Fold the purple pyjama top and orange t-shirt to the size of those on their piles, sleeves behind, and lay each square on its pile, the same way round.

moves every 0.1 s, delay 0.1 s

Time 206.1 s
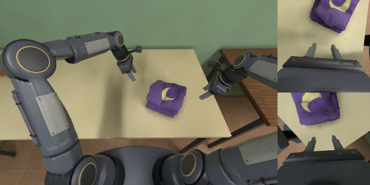C554 R581626341478596515558500582054e581534263 L492626372536593501500501400052e430547307 E500554

R501489497499509499500 L482489495500482497500
R501489498499509499500 L483489495500482498500
R502490498498509498500 L484490496500482498500
R502490498498509498500 L484490496500482497500
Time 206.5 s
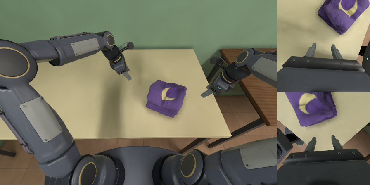C554 R582622341482597516568500573053e580533261 L485622371538592511526501404052e427541298 E500554

R502490498499509498500 L483490496500482498500
R502490498499509499500 L483490495501482498500
R502491497499509499500 L485490495501482498500
R502491498499510499500 L485490495501481499500
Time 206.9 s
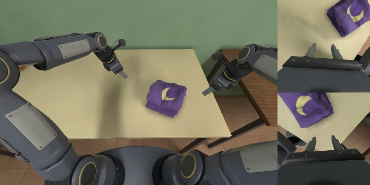C554 R584617340487598516578500562053e579532258 L477617369536590523554500416052e425537289 E500554

R502490498500511500500 L485491496501482500500
R503490498500511500500 L484491496501482500500
R502491497500510500500 L484491496501482499500
R502491498499510500500 L485491495501482499500
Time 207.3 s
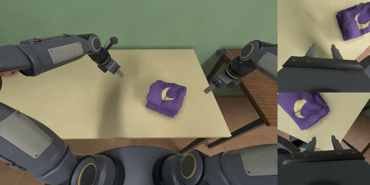C554 R585614340490598517586500551053e578532256 L472614368530590532572501430052e425534280 E500554

R502491498499511500500 L485491495501482500500
R502491498500511499500 L485491496502481500500
R502491497500510499500 L485491496502481500500
R502492497499510500500 L486491496501482499500
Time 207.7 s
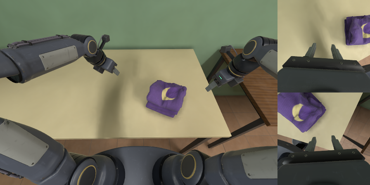C554 R585611339493598518593500537053e578532254 L466611366521589541588501452052e425532273 E500554

R502492498499510500500 L485492496501482499500
R502492499500510500500 L485493496501482500500
R502492498500510500500 L486492495501482500500
R503492497500510500500 L487492496501482499500
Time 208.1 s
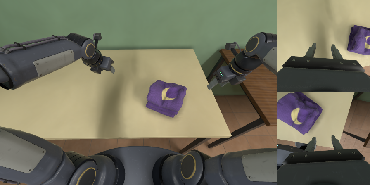C554 R587607339495598518597501523053e577532253 L459608365510588546597501477052e424531269 E500554

R503492498500511499500 L486492496501481499500
R502492498499511499500 L486492496501481500500
R502493498499510500500 L486493496502482500500
R502494498500508500500 L489494497502485500500
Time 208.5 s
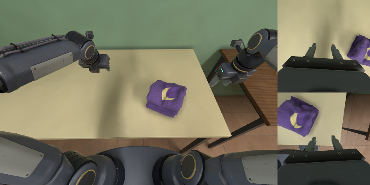C554 R588604338499599517600500507053e577532252 L454604364498587549600500504052e424531266 E500554

R502496498500506500500 L492495497501490499500
R500497498 L496497498500495499500
L498499499500498500500
hold
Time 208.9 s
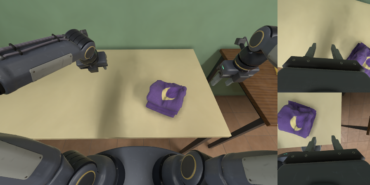C554 R588603338500599517600500500053e577532252 L451603363492587549599500517052e424531266 E500554

R500500499
hold
hold
L500499498
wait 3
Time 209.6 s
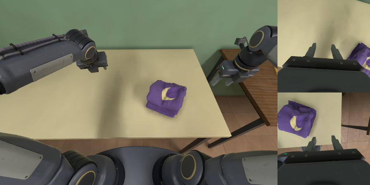C554 R588603338500599517600500500053e577532252 L451603363492587549599500517052e424531266 E500554

B500502500
B500507500
B500514500
B500521500
B500529500
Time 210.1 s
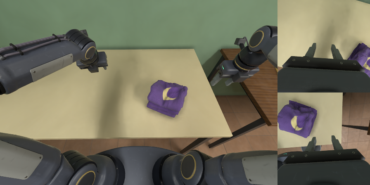C554 R588603338500599517600500500053e575532252 L451603363492587549599500517052e422531266 E500554

L499500499 B501536500
B501542500
B501548500
B500553500
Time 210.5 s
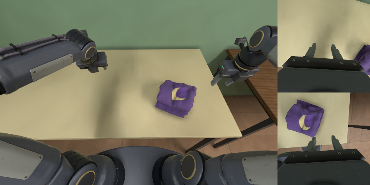C554 R588603338500599517600500500053e577532252 L451603363492587549599500517052e424531266 E500554

B501559500
B501564499
B501567499
B500569500
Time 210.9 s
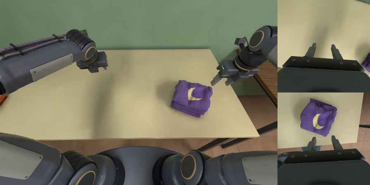C554 R588603338500599517600500500053e574532252 L451603363492587549599500517052e421531266 E500554

B501573500
B501575500
B501575500
B501573500
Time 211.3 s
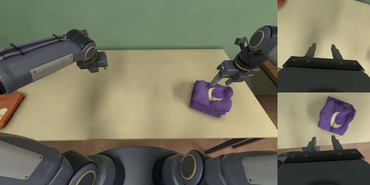C554 R589603338500599517600500500053e578532251 L451603363492587549599500517052e425531266 E500554

B501574500
B501571500
B501569500
B501565500
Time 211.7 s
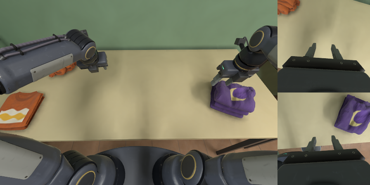C554 R588603338500599517600500500053e578532252 L451603363492587549599500517052e425531266 E500554

B500561500
B500557500
B501554499
B501547499
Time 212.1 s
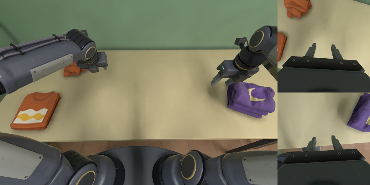C554 R588603338500599517600500500053e575531252 L451603363492587549599500517052e422531266 E500554

B501541500
B500534500
B500528500
B500520500
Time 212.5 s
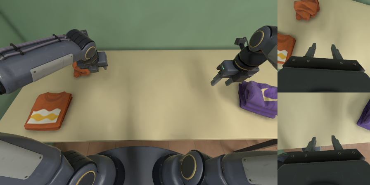C554 R589603338500599517600500500053e577532251 L451603363492587549599500517052e424531266 E500554

B500513500
L501499499
hold
hold
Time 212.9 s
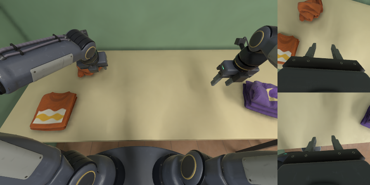C554 R588603338500599517600500500053e577532252 L451603363492587549599500517052e424531266 E500554

hold
hold
L493501507
L486502517
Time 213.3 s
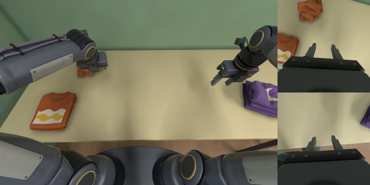C554 R588603338500599517600500500053e577532252 L451603363492587549599500517052e424531267 E500554

L478505528499499500500
L474507535
L471510539499499500500
L471512538499499500500
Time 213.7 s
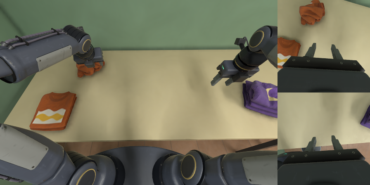C554 R588603338500599517600500500053e577532252 L440607378491587548598500518052e427533278 E500554

L472513537499499500500
L473514537499499500500
L475515537499499500500
L476516537499499500500
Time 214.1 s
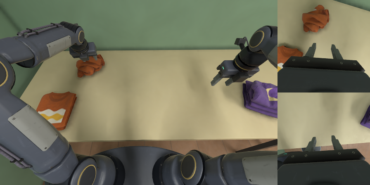C554 R588603338500599517600500500053e577531251 L430612393491588546598500519052e427538293 E500554

L477517537499499500500
L478518536
L479520535500499499500
L479522534
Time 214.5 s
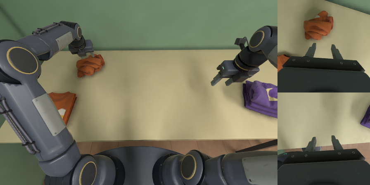C554 R588603338500599517600500500053e577531251 L421620409491589544598500520052e426549309 E500554

L480526535500500500500
L482527533
L486523526500500500500
L490516519
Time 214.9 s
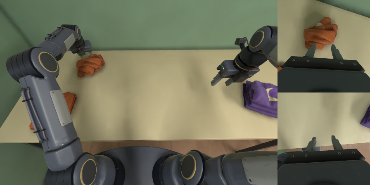C554 R588603338500599517600500500053e577531251 L413631423491590543598500521052e425565322 E500554

L495508509
hold
L500499499
hold
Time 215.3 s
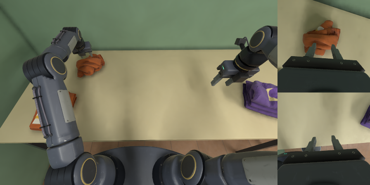C554 R588603338500599517600500500053e577531251 L411634427491590543598500521052e425569324 E500554

hold
hold
L500499500
L500498500
hold
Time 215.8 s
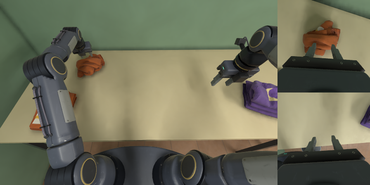C554 R588603338500599517600500500053e577531251 L411634427491590543598500521052e425569325 E500554

hold
hold
L504502501500501500497
L508506503500502500493
L512511505501504500500
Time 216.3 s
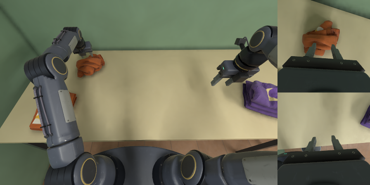C554 R588603338500599517600500500053e577531251 L413636428492590543598500519045e425570326 E500554

L514514506502505501492
L515517506502505501500
L515517507502505500500
L514518507501504500500
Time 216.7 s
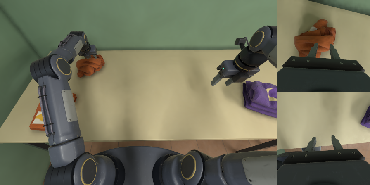C554 R588603338500599517600500500053e577531251 L419643432495589546599500511040e427573328 E500554

L513519507500503500500
L512519507501503500500
L510519506
L506521504500502500500
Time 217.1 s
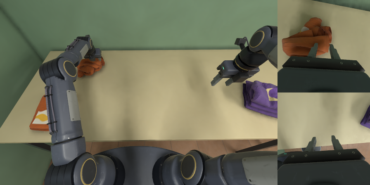C554 R588603338500599517600500500053e577531251 L423651434496588547600500508040e429579331 E500554

L503521503
L501518501
L500514499
L499506499
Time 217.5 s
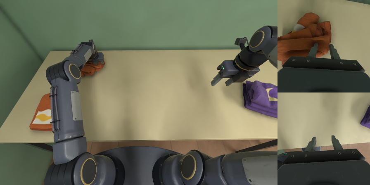C554 R588603338500599517600500500053e577531251 L424659435496588546600500507040e429584333 E500554

L499502499500500500497
L500500499500500500496
L500500499500500500509
hold
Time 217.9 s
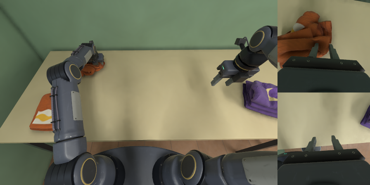C554 R588603338500599517600500500053e577531251 L424660436496588546600500507036e429584333 E500554

hold
hold
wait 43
L500500499500500500495
L500501499500500500490
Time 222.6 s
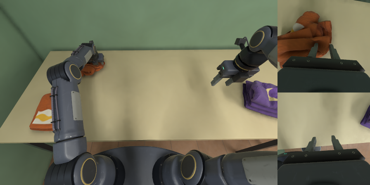C554 R588603338500599517600500500053e577531251 L424660436496588546600500507039e429584333 E500554

hold
L499501499500500499490
L499501499500500499492
L499501499500500500490
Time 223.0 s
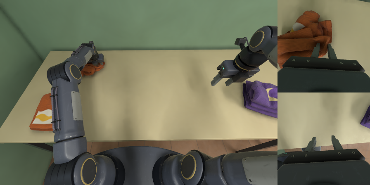C554 R588603338500599517600500500053e577531251 L424660435497589546600500507022e429585333 E500554

L500501499
L500501499501500500495
hold
L499500499500500500500
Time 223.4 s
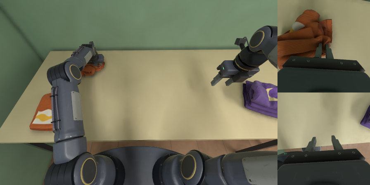C554 R588603338500599517600500500053e577531251 L424661435497588547600500507011e429585333 E500554

hold
L500500499500500500494
L500499499500500500494
hold
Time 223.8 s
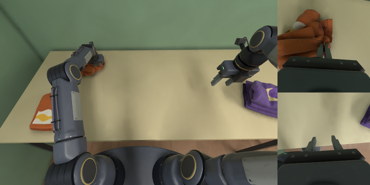C554 R588603338500599517600500500053e577531251 L424661435497589546600500507004e429585333 E500554

hold
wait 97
L500490498501500500500
L500478498502500500500
L501464497503500500500
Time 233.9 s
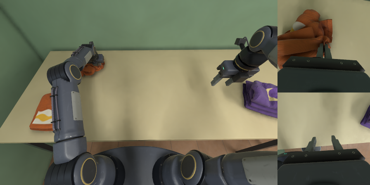C554 R588603338500599517600500500053e577531251 L424659435497588547600500507004e429582332 E500554

L502456497503500500500
L503451496503500500500
L505452495503500500500
L505453494504500500500
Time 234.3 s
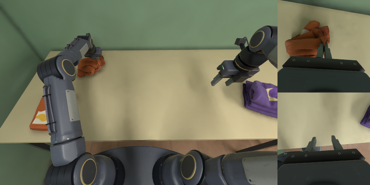C554 R588603338500599517600500500053e577531251 L425641434496586551600500507004e429571327 E500554

L505451494505501500500
L506453493506502500500
L508453492507503500500
L510454490508503500500
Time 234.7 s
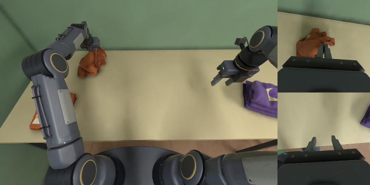C554 R588603338500599517600500500053e577531251 L428619431498581559600499504004e429559319 E500554

L511454489508503500500
L513453489508503500500
L513455488507503500500
L515455487507503500500
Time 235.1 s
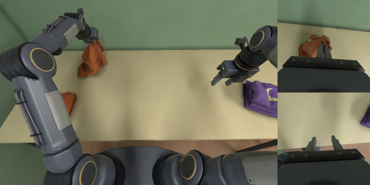C554 R588603338500599517600500500053e577531251 L432602428500575567600499501004e429549309 E500554

L515456487507503500500
L517455486508503500500
L517456485508503500500
L517455485508503500500
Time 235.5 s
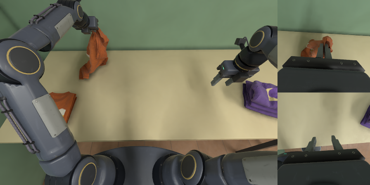C554 R588603338500599517600500500053e577531251 L439584422503567574600500496004e430541299 E500554

L517456485508503500500
L517457485507503499500
L516458485507503499500
L517458485507503499500
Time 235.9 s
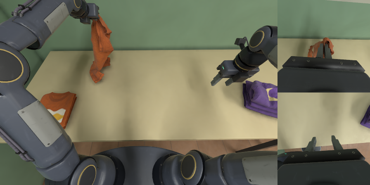C554 R588603338500599517600500500053e577531251 L447563416507558581600500491004e430537291 E500554

L518458484507503499500
L518459483506503499500
L518460483506503499500
L519460483506503499500
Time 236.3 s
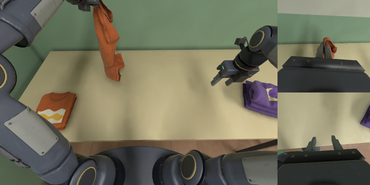C554 R588603338500599517600500500053e577531251 L454548410511551585599499488004e430534284 E500554

L520460482506503499500
L521460481507503499500
L521461481507503499500
L521462480506503499500
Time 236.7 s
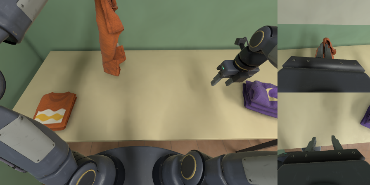C554 R588603338500599517600500500053e577532251 L462532403515542589599499483004e431532279 E500554

L522461479506503499500
L523461479506504499500
L523462479506504499500
L524462478507503499500
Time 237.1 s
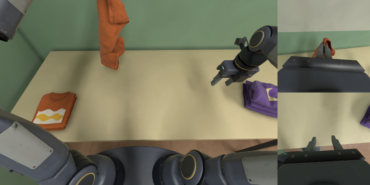C554 R588603338500599517600500500053e577531251 L472516395521535592598499478004e432531276 E500554

L523464478507503499500
L519471482505502499500
L513479487503502499500
L507489493502501499500
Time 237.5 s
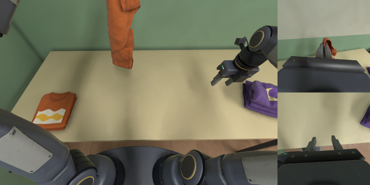C554 R588603338500599517600500500053e577531252 L481502387524527593597500475004e435530275 E500554

L502496496
L500499498
hold
hold
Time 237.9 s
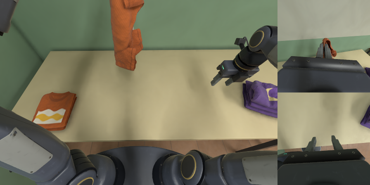C554 R588603338500599517600500500053e577532252 L482501386525526593597500474004e435530275 E500554

hold
E500493
E500472
E500446
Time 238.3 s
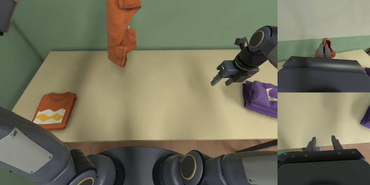C553 R588604337500599517600500500053e577532251 L482501385525526593597500474004e435531275 E500553

E500428
E500433
E500455
hold
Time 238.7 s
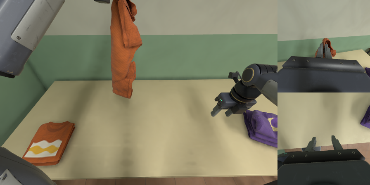C538 R588608334500599517600500500053e577537248 L482506382525526593597500475004e435535271 E500538

hold
hold
hold
hold
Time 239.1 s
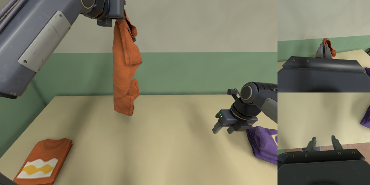C536 R588609334500599517600500500053e577538247 L482507381525526593597500475004e435536271 E500536

hold
hold
hold
hold
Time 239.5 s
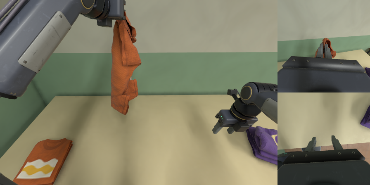C536 R588609334500599517600500500053e577538247 L482507381525526593597500475004e435536271 E500536

hold
hold
hold
hold
